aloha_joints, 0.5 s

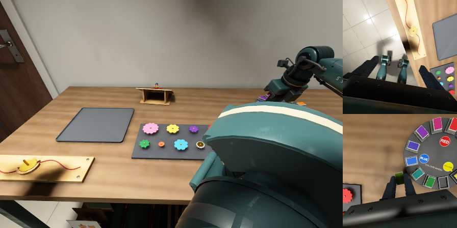R joints 95 143 -83 102 -90 83 -1, 70 -681 69, 24 -18 -95, -66 -75 -2, 21. L joints 122 10 -99 74 -59 96 -117, 462 4 225, 0 0 -100, 0 -100 0, 110. Torso joints 256. Base. Head -54 37. Camera 81 -70 398, 47 -65 -60, -81 -59 0
[2.129, 0.172, -1.726, 1.294, -1.028, 1.673, -2.034, 1.00, 1.653, 2.503, -1.450, 1.775, -1.576, 1.441, -0.014, 0.19, 0.256, 0.000, 0.000, 0.000, -0.941, 0.644]

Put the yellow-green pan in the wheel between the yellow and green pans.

[2.120, 0.173, -1.709, 1.292, -1.041, 1.684, -2.029, 1.00, 1.670, 2.547, -1.442, 1.457, -1.547, 1.456, -0.366, 0.16, 0.255, 0.000, 0.000, 0.000, -0.941, 0.644]
